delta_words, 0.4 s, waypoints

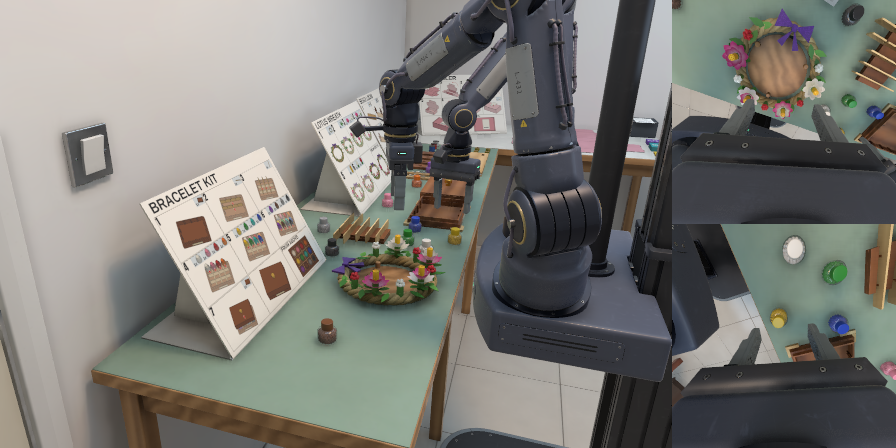R 286 446 1262, 0 100 0, -85 0 52, 64. L 126 357 1063, 0 100 0, 3 0 100, 80. Base. Camera 549, 0 36 93, 100 1 0

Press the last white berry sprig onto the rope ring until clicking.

done
